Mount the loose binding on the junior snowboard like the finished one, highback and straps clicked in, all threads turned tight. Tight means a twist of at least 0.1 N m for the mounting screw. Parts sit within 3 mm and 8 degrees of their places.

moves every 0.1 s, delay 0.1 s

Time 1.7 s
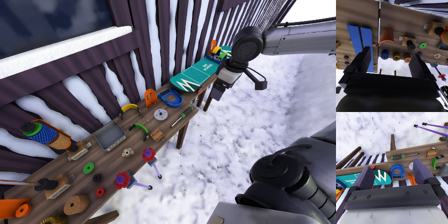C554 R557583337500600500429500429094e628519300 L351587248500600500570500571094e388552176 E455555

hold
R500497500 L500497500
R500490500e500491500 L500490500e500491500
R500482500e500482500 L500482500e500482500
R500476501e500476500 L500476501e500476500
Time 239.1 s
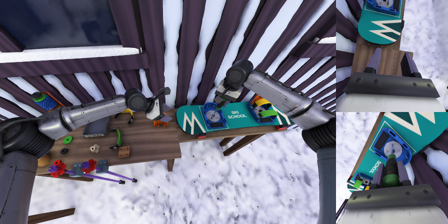C555 R570612345500600499421501562029e621575282 L502614328570571507511500401050e401573280 E494555

R500502500501525500500
R500502500
hold
hold
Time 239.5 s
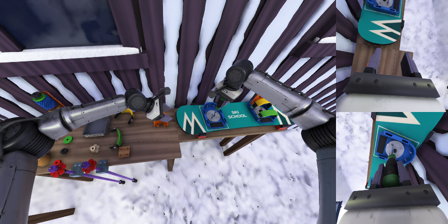C555 R570612345500600500440501580029e621575282 L502614328570571507511500401050e401573280 E494555

R500496500
R500488500
R499474500501498501500
R496462500501492502500
R489469499501477504500
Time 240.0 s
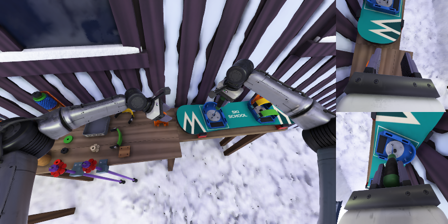C555 R570609345500600501440499580029e622574283 L502614328570571507511500401050e401573281 E494555

R481492495503463506500
R476501492504456508500
R476501492505454508500e500502500
R477499494505454508500
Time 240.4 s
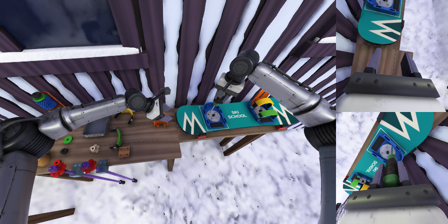C555 R564601344493600503415493553029e621573283 L502614328570571507511500401050e401573280 E494555

R477498494506455508500
R476500493507455508500
R476500493508455508500
R477500494510455508500
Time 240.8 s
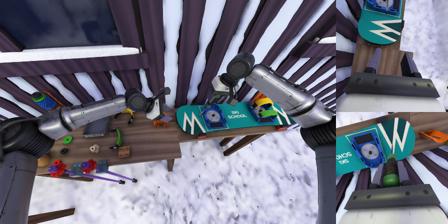C555 R553601340478598501404479482029e620575284 L502614328570571507511500401050e401573280 E494555

R478499494512456508500
R477499493514456509500e496506502
R477500493515457509500e496506502
R477500493517458510500e496507502
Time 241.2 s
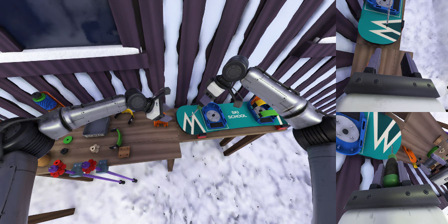C555 R544601338467594500438478425029e618578285 L502614328570571507511500401050e401573280 E494555

R478500494517458510500
R479501493518458509500
R480505494519458509500
R480509495521460509500
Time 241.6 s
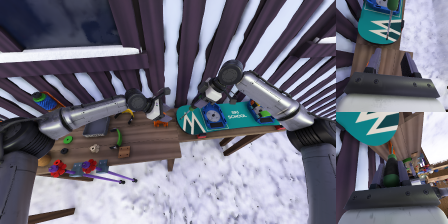C555 R535601335456590498487492401029e616582286 L502614328570571507511500401050e401573280 E494555

R482512495523461509500
R484515495525462510500
R485517496526462511500
R485519496527463511500e499519495
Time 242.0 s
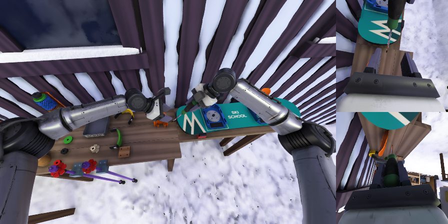C555 R527606333445583497547528416029e614590285 L502614328570571507511500401050e401573280 E494555

R485520496527464511500e498518495
R486520495527464511500
R485519495526464511500
R484512496522470509500
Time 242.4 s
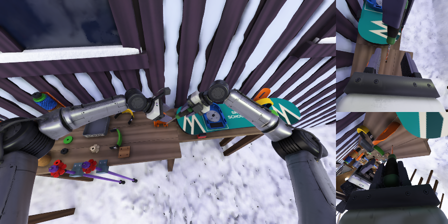C555 R520615331434575496572561467029e613598283 L502614328570571507511500401050e401573280 E494555

R484503497517478506500
R485495497510488503500
R489492498
R494493499501499501500
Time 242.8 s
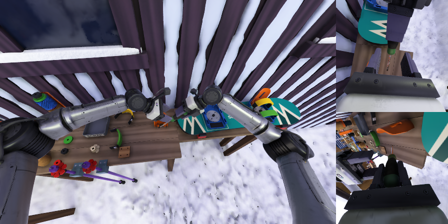C555 R514617330429570491570571507029e609603284 L502615328570571507511500401050e401573280 E494555

R498497500
hold
hold
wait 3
L506504500500500499500
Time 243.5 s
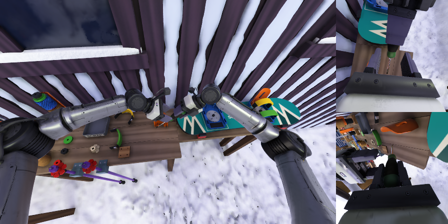C555 R512615329429570491569572508029e608603284 L502615328570571507511500401050e401573280 E494555

L512509501501500499500
L515514501501500499500
L515514501
L512512501
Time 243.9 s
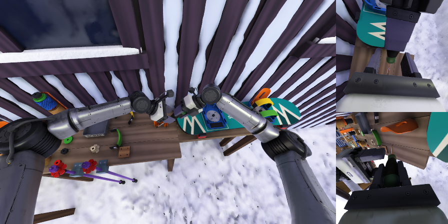C555 R512615329429570491569572508029e608603284 L506619328571570508511501401050e404576282 E494555

L508508501
hold
hold
hold
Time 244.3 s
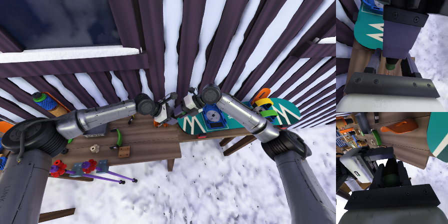C555 R512615329429570491569572508029e608603284 L510621329571570508511501401050e407578283 E494555

L500500500500500500460
L500500500500500500460
L500500500500500500460
hold
L500500500500500500460
L500500500500500500466
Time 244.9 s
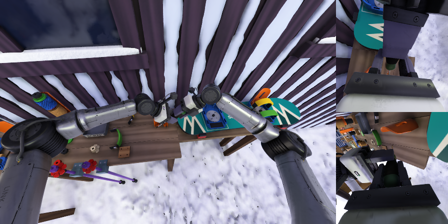C555 R512615329429570491569572508029e608603284 L509621329571570508511501401034e407578283 E494555

L500500500
R500500501500500500500
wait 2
R500500500500500500521
hold
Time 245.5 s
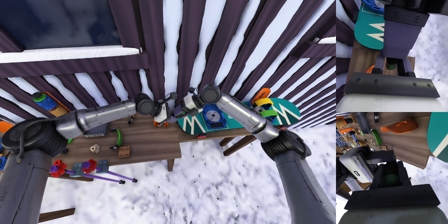C555 R512615329429570491569572508029e608603285 L509621329571570508511501401031e407578283 E494555

hold
hold
hold
hold
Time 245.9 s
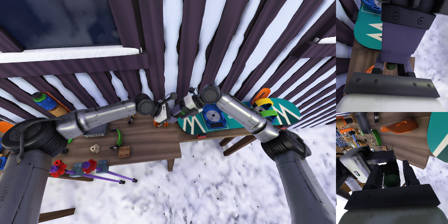C555 R512615329429570491569572508050e608603285 L509621329571570508511501401031e407578283 E494555

L499500500
R502498500 L494505499
R504496501 L487510497500500502500
R508492501 L475512490499500510500
R511489501 L467513481498500519500e486475495
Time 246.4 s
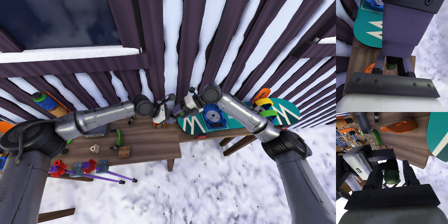C555 R513615329429570491569572508050e608602284 L507623328570570508511501401031e405579282 E494555

R513487502 L471523472497501523500e496472500
R513487502e509491498 L481536466497501524500
R514487502 L490545463497501524500
R514487502 L495548462497501524500
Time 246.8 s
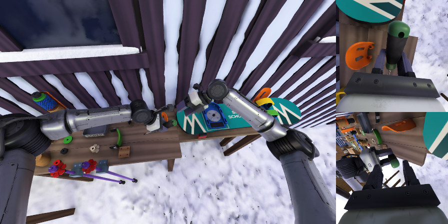C555 R518609330429570491569572508050e611599284 L496633318547588505510501400031e403569282 E494555

R510492501 L496551461497501524500
R506494501 L495548463498501522500
L496540473498501516500
L498530485499500510500
